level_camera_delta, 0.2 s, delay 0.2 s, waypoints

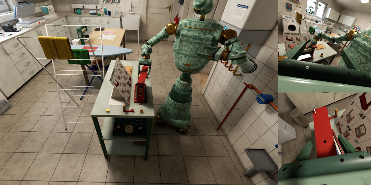R 52 604 1004, -14 70 -70, -98 -1 18, 80. L 435 340 861, -75 7 66, 65 -9 75, 110. Base. Camera 834, 1 64 77, 100 -2 0

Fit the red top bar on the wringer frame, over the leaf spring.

R500507497500500500500 L500500500500500500500 B500500500
